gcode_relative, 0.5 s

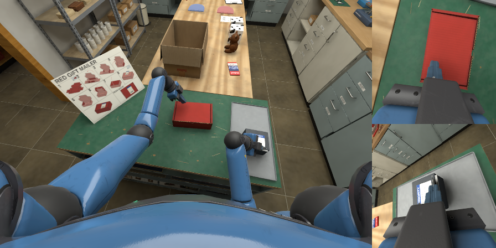R 375 -357 113, 15 -75 -64, -88 19 -43, 0. L 667 16 117, 3 -50 -86, -99 10 -9, 0. Base. Head 0 58. Camera 98 0 770, 53 0 -85, 0 -100 0

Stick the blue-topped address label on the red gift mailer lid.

T1 G91 G1 X7.3 Y-1.1 Z35.2 A-2.7 B-11.1 C0.2 S0.2
T2 G91 G1 X0.2 Y0.0 Z0.5
